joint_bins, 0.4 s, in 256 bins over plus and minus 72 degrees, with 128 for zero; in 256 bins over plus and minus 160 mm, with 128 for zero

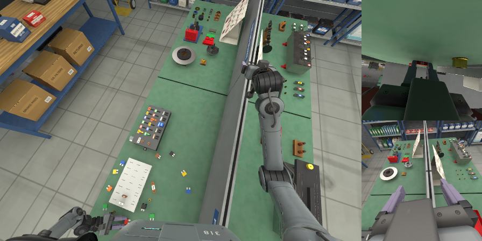R joints 25 20 -11 105 0 -70 20, 684 -314 512, 85 -19 -49, -16 -98 9, 94. L joints -30 42 -30 46 -61 35 116, -99 337 18, -7 -81 -59, 100 -9 0, 28. Torso joints 715. Base. Camera 216 3 973, 36 2 -93, 6 -100 0

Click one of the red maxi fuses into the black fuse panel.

128 128 128 128 128 128 128 255 118 131 138 141 128 123 132 0 128 128 128 128
